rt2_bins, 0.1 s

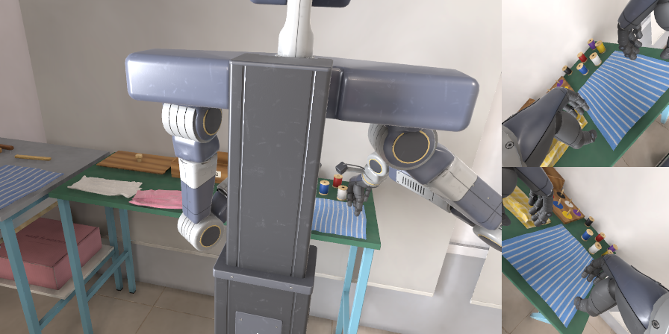R 409 -190 77, 0 0 -100, 97 25 0, 40, tips 15 19 124, 21 74 126, 4 75 125, -13 75 122, -28 77 109. L 412 0 77, 0 0 -100, -96 27 0, 40, tips 15 -19 125, 21 -74 125, 4 -75 126, -13 -75 122, -27 -77 109. Base. Camera -630 -74 631, 90 19 -40, 22 -97 4

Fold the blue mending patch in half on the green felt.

0 128 128 128 128 128 128 148 128 128 128 128 128 128 128 128 128 128 128 128 128 128 128 128 128 128 128 128 128 150 128 128 128 128 128 128 128 128 128 128 128 128 128 128 128 128 120 128
